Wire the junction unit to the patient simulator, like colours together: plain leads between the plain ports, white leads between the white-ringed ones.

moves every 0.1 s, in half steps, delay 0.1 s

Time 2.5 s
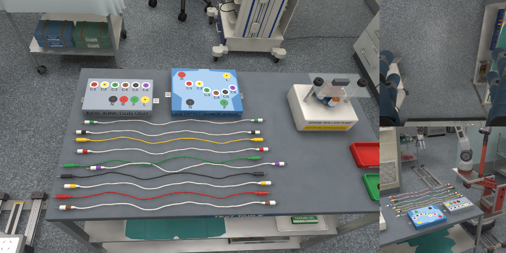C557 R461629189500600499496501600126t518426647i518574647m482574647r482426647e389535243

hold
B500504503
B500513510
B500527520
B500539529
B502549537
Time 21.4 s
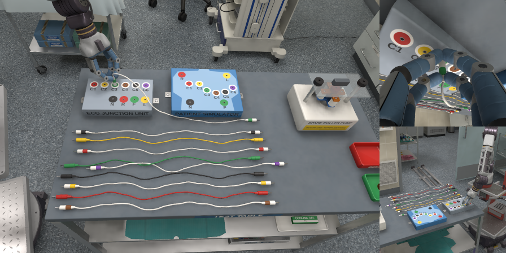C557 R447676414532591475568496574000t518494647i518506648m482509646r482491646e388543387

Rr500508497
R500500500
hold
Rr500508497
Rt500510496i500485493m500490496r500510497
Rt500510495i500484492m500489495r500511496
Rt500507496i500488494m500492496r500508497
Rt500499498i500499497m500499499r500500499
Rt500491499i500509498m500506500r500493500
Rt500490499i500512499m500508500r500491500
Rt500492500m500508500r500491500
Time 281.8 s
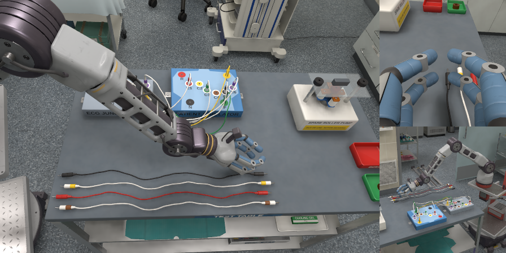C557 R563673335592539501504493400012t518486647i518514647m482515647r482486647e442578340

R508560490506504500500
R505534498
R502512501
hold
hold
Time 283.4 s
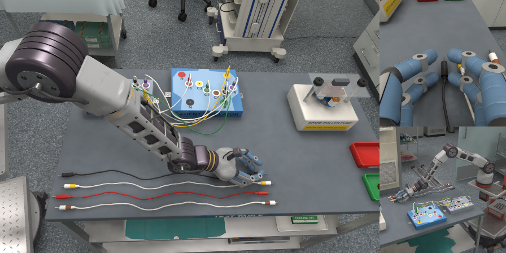C557 R566686332592538503503500400012t518486647i518514647m482515647r482486647e447589337

R500510500
R500512500
R500500500
hold
hold
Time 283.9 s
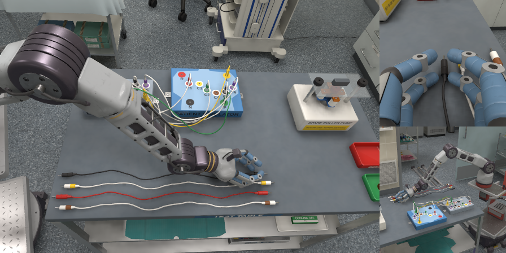C557 R566687332592538503503500400012t518486647i518514647m482515647r482486647e448590337

hold
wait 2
Rt500502500i500498500m500498500r500503500
Rt500505500i500495500m500495500r500506500
Rt500505500
Rt500505500i500495500m500495500r500506499
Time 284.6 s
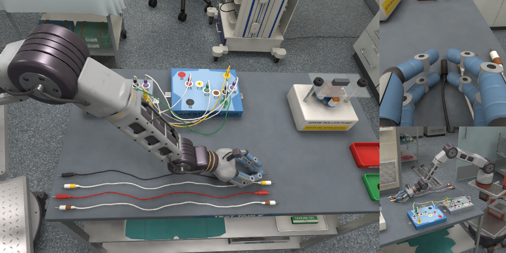C557 R566687332592538503503500400007t518489647i518511647m482512647r482489647e448590337

Rt500505500i500495500m500495500r500506499
Rt500505500i500495500m500499500r500502500
R500502500t500505500i500495500m500500499r500501499
Rt500506499i500494499m500500499r500501499
Rt500504499m500498499r500503499
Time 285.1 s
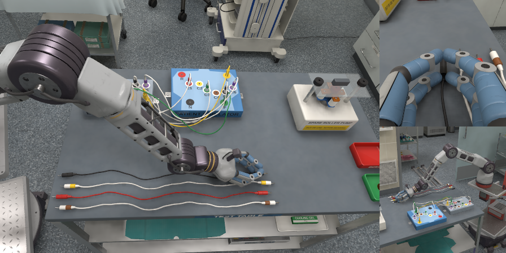C557 R566687332592538503503500400000t518495648i518507648m482511647r482491647e448590337

Rt500505497i500491496m500492497r500508497
Rt500509495i500486493m500487495r500513494
Rt500511494i500483491m500484493r500516493
Ri500484492m500485494
hold
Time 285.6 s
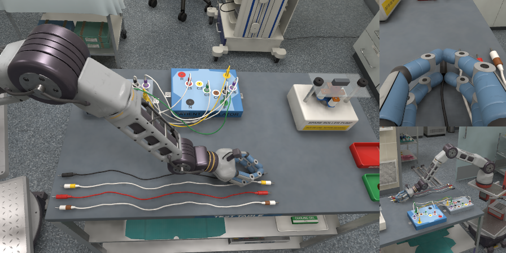C557 R566687332592538503503500400000t518496647i518506647m482509646r482492647e448590337

R498498499
R496484500498500499500
R490462503
R481438510490496503500
R476428519483490506500
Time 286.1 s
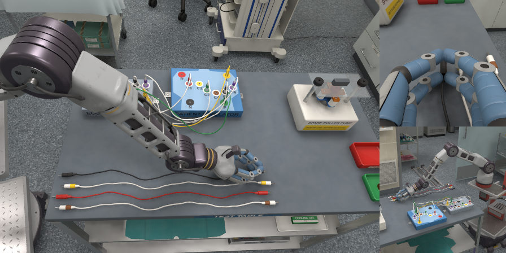C557 R564682333592538503504498400000t518496647i518506647m482509647r482493647e446587337

R478438524477488511500
R483454523474486514500
R484462526473484516500
R484464526473484516500
R483468528471484515500
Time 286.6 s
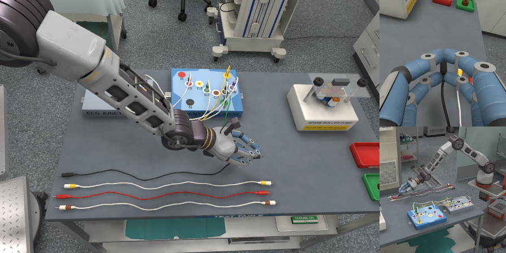C557 R559667339587549504518476405000t518496647i518506647m482509647r482493647e437572341

R483470530472482513500
R484472532474482514500
R484474532475482514500
R482476536475482514500
R482476536474480514500
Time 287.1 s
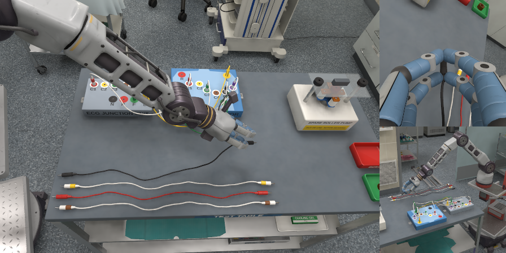C557 R554660347580560504537456418000t518496647i518506647m482509647r482493647e430563346

R480480537473480516500
R480480537473478516500
R479482539474478514500
R477482538475478514500
R476484536475478516500
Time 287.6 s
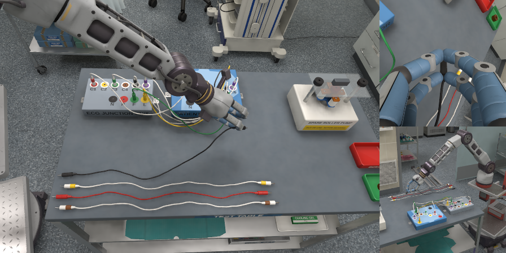C557 R548655357571571501557444441000t518496647i518506647m482509647r482493647e425558351

R477486538473478516500
R478488537475478514500
R476490536475476514500
R474490535475476516500
R473490537477478517500
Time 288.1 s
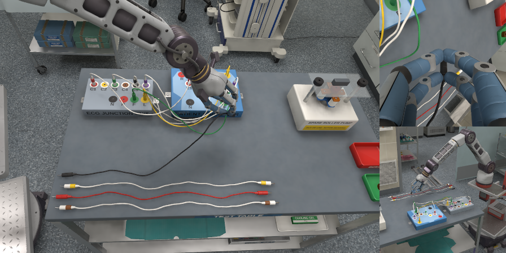C557 R541651367560580497575442470000t518496647i518506647m482509647r482493647e422555357

R476490536477478517500
R474494535477476517500
R474496535477476517500
R472496535479476518500
R472498535479476518500
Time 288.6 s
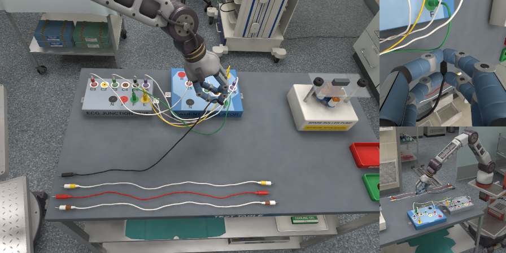C557 R533650377549587490587451500000t518496647i518506647m482509647r482493647e419554363

R473498533479476518500
R472500535479476518500
R473502533479478518500
R473504533478478520500
R473508533480476520500
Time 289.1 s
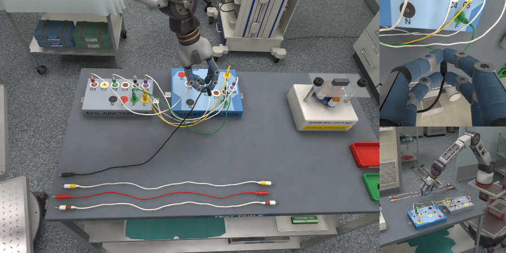C557 R525650385537591481591469529000t518496647i518506647m482509647r482493647e419555369

R473510533480476520500
R471518532480478520500
R469538538482480521500
R469556538486484520500
R480556525491490514500
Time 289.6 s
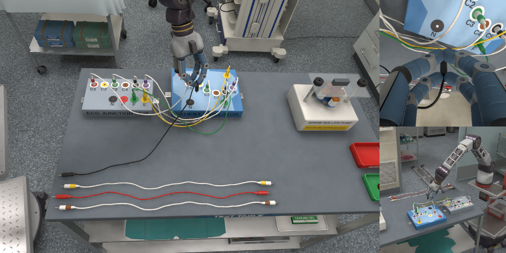C557 R517657395525592470586494551000t518496647i518506647m482509647r482493647e421560377

R492544510495496509500
R497526501
R500508500
hold
hold
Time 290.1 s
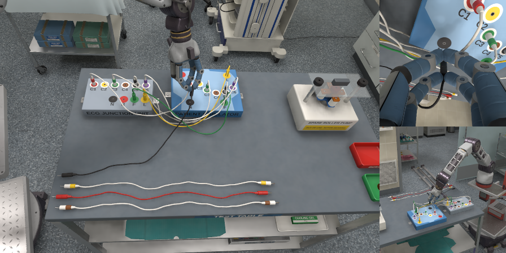C557 R514664397520592468584500554000t518496647i518506647m482509647r482493647e424565381

R500500500
hold
R499506502
R500510504
R500510506499500502500
R498510506
R499510504
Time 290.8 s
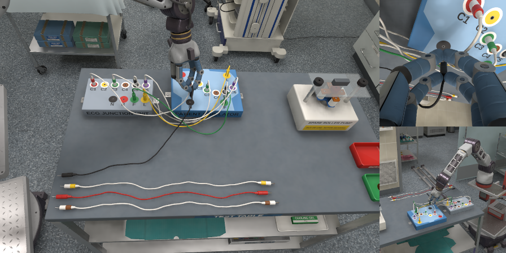C557 R514666398520592467584501553000t518496647i518506647m482509647r482493647e425566382

R499510502498500499500
R500512500
R500512500
R500510500
R500512500
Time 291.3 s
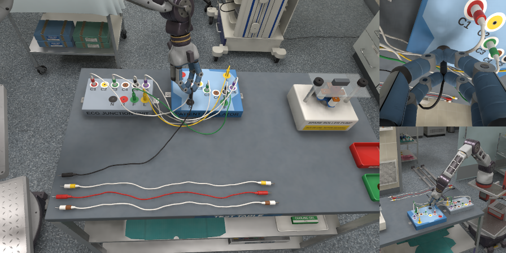C557 R514669398520592467584501554000t518496647i518506647m482509647r482493647e426567383

R500512500
R500512500
R500512500
R500512500
R500510500
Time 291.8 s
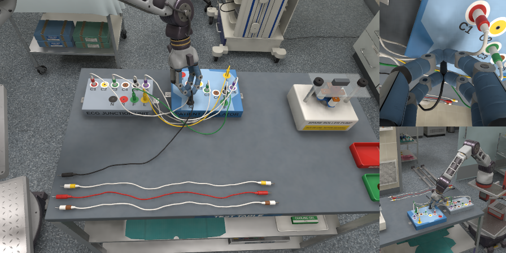C557 R514673398520592467585501553000t518496647i518506647m482509647r482493647e427569383

R500512500
R500514500
R500514500
R500516500
R501518498t500507497i500489495m500490496r500510496
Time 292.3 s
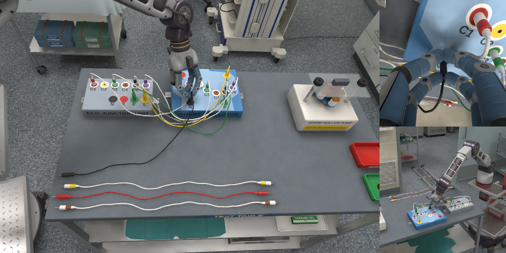C557 R514675398520592467584501553000t518496647i518506647m482509647r482493647e427570384

R501518498
R499520497
R498520499
Rm500491497
hold
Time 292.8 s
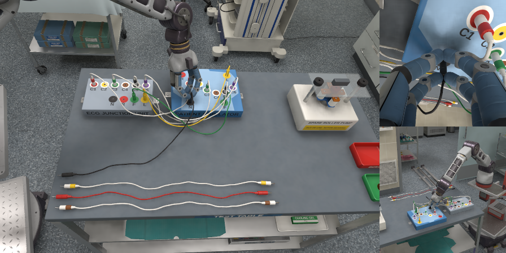C557 R514676398521592466585501553000t518495647i518507647m482509646r482492646e428570384

hold
R502502501500500500500
hold
R500504500
hold
Rm500491496
R500500500500500500500t500509496i500487494m500489495r500513495
Rt500507497i500489495m500491496r500511496
Rt500508496i500487494m500489496r500512495
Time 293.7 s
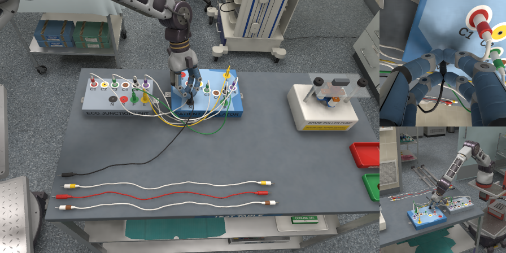C557 R514675398521592466585500553000t518495647i518506647m482509647r482492647e427570384

Rt500509496i500486494m500488495r500514494
R500500500t500510495i500485493m500487494r500515493
Rt500511495i500484492m500486493r500516493
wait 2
Rt500510495m500486494r500515493
Rt500505497i500490495m500491496r500510495
Rt500497499i500500498m500499499r500500498
Rt500491499i500507499m500505499r500494499
Rt500491500i500509500m500506500r500493500
Ri500509500r500494500
Ri500507500r500497500
Rm500501500
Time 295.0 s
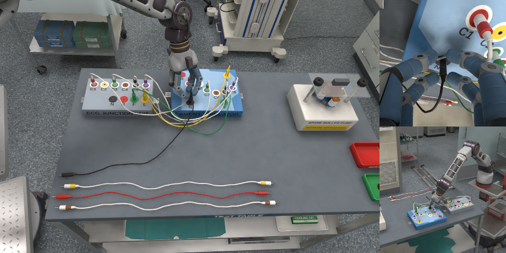C557 R514675398521592466585500553012t518486647i518514646m482514646r482486646e427570384

R499498502
R491482507504498501500i500501501
R480460514504494501500
R466436511499484504500i500499501
R456424503495476509500i500498500
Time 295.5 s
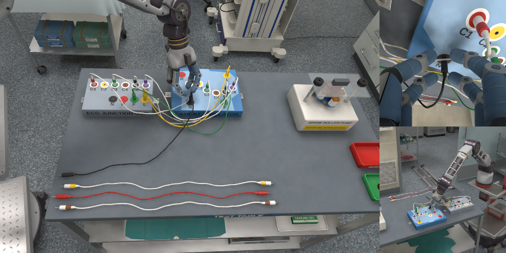C557 R512671400521592468584500555017t518485647i518518647m482515646r482485646e425567384

R446430484492472516500i500497500
R442450468489472524500
R441470452490476528500
R441482446490478528500
R442490442491480531500
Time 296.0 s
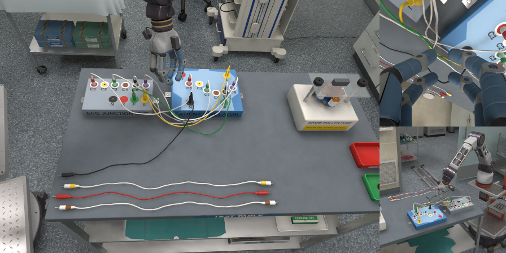C557 R498656394514593465566517573014t518485647i518515647m482515646r482485646e413554378

R442492442491480531500
R444496443493480531500
R444496445494482532500
R446500444496484533500
R446500446498484533500
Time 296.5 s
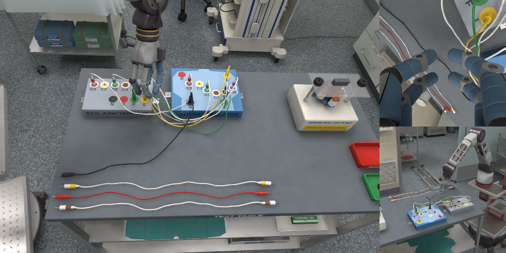C557 R481654378495591459543539582014t518485647i518515647m482515646r482485646e409549372

R448500444500484534500
R448500444500484534500
R448502444502486535500
R450502445504488536500
R450504445506488536500
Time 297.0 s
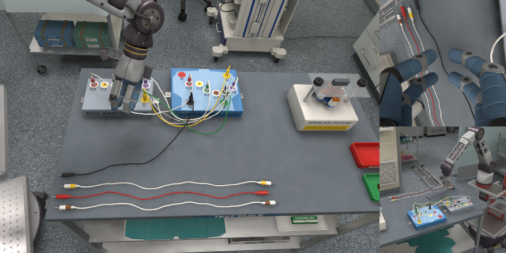C557 R466654362473586457516548586014t518485647i518515647m482515646r482485646e408547365

R452504446508490535500
R453508448510492536500
R456512452511494534500
R458516452513496535500
R462520454515496535500
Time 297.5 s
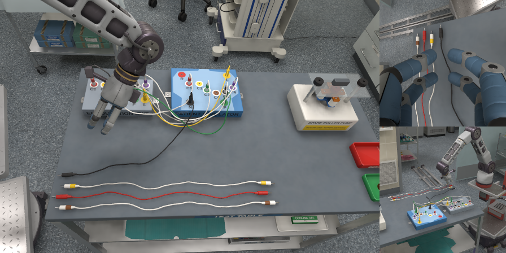C557 R452656347450577460492542590014t518485647i518515647m482515646r482485646e412548359

R465524457515498533500
R466526460515498533500
R469532463517498534500
R474536467518500532500
R475540469519502530500
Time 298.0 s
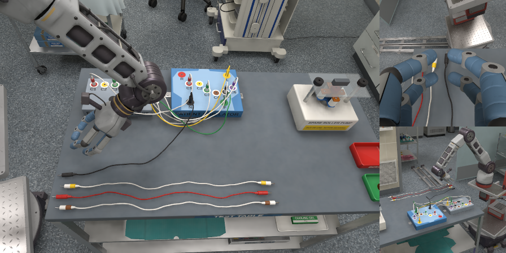C557 R442662336428562469479524595014t518485647i518515647m482515646r482485646e422555352

R476546472520502531500
R477562475518504532500
R480576478512504530500
R484572486507504522500
R489554494502502511500
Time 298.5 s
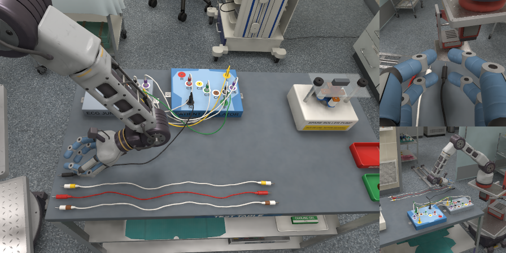C557 R435677329411542480478501598014t518485647i518515647m482515646r482485646e438572344

R494528498500500506500
hold
hold
hold
hold
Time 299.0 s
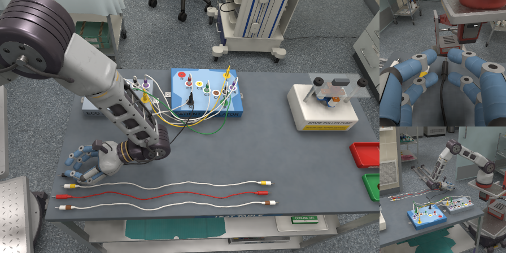C557 R434684328409536481479499598014t518485647i518515647m482515646r482485646e443580343

R496500499499500497500
R492502499499498497500
R489502500499498497500
R487502500499498497500
R490504498
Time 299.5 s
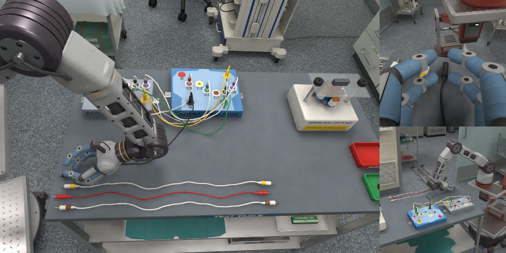C557 R432684328409537480478500598014t518485647i518515647m482515646r482485646e442579343

R497508501
R499510502
R500510500
R500512500
R500512500
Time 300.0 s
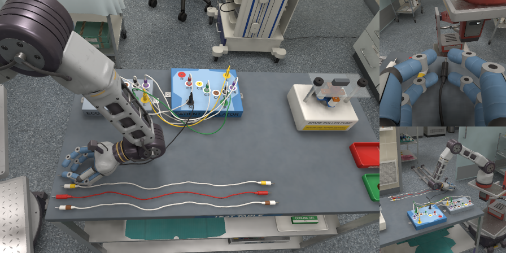C557 R431686328410538479477500597014t518485647i518515647m482515646r482485646e442579343

R500510500
R500500500
Rr500501501
Rm500499501
hold
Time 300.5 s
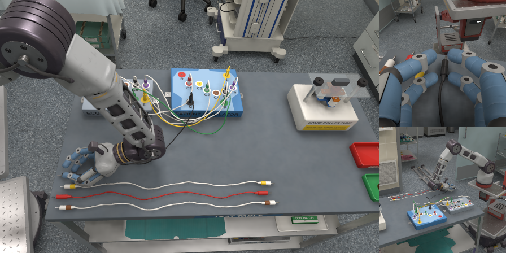C557 R431688328410538479478500597014t518485647i518515647m482515646r482485646e443580343

hold
hold
Rt500501500i500498500m500498500r500502500
Rt500505500i500495500m500495500r500505500
Rt500505500i500494500m500494500r500506500
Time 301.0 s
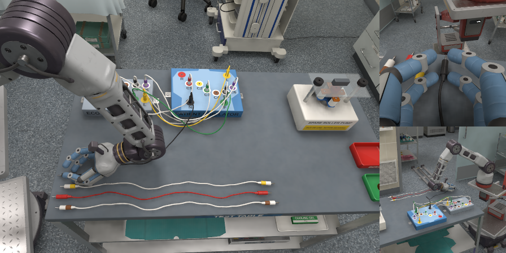C557 R431688328410538479478500597013t518485647i518514647m482514647r482486647e443580343

Rt500505499i500494499m500493499r500506499
Rt500505500i500494499m500493499r500507499
R501502498t500505500i500495500m500497499r500502499
Rt500504500
Rt500502499i500496498m500492497r500506498
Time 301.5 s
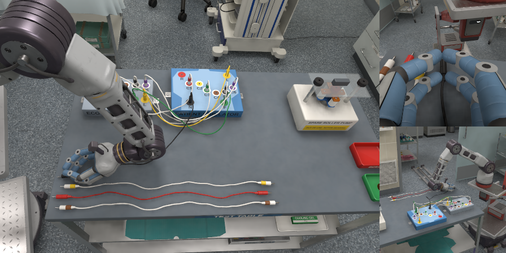C557 R431688328410538479478500597000t518493647i518507647m482511648r482491647e443580343

R500502500t500502498i500495497m500491496r500507497
hold
hold
Rm500492497
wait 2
R504488501500500496500
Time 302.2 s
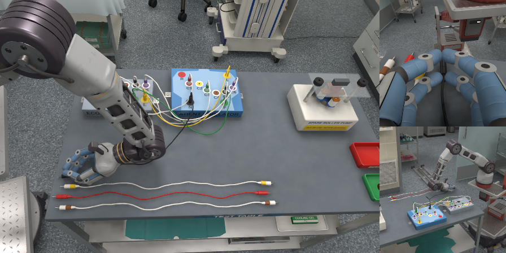C557 R431688328410538479478500597000t518493646i518506646m482510647r482492647e443580343

R506470507499498491500
R507450515495496485500t500504498i500493497m500489496r500510496
R509436527487494478500t500508496i500489494m500484493r500515493
R508438531479496475500i500488494m500484493
R505452527476502474500m500484493
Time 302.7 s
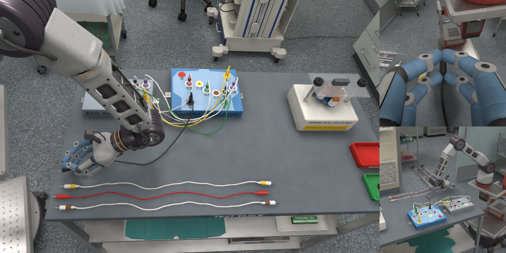C557 R433678331415547475475508597000t518493646i518505646m482509647r482492647e435569347

R504464525476504474500
R503466527476504472500
R504468529476504472500
R502468530476504472500
R503472533479506471500
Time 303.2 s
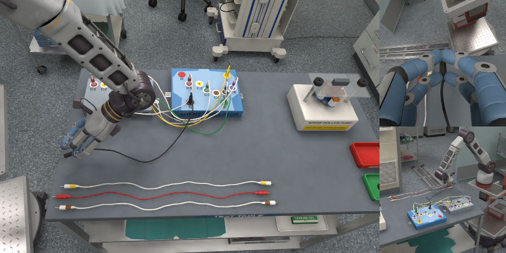C557 R434667338429560464483535592000t518494646i518505646m482509647r482492647e421554355

R503472533481506470500
R505474534482506468500
R504474536484508468500
R503476537486510469500
R503476537487510467500
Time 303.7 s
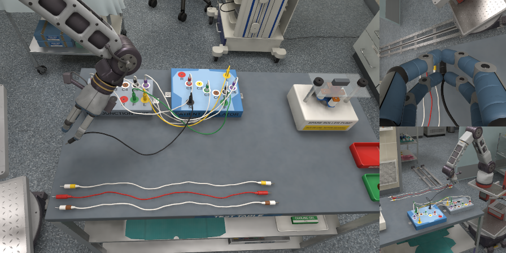C557 R436660348446572456502553585000t518494646i518505646m482509647r482492647e407545360

R503478537487510465500
R505478538489510466500
R507478539493512467500
R507478539495514466500
R506480541495514466500
